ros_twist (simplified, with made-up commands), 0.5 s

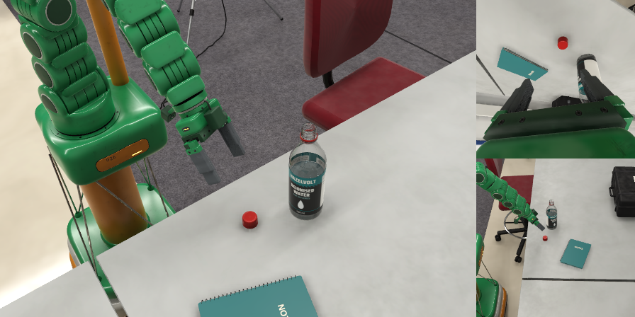R 567 144 997, 51 13 -85, -48 86 -16, 94. Camera 1156 -167 1645, -62 36 -69, 56 83 -7

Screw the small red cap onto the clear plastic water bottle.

twist: {linear: {x: 0.020, y: 0.031, z: -0.143}, angular: {x: -0.58, y: 0.27, z: 1.14}}
gripper: {position: 0.094}
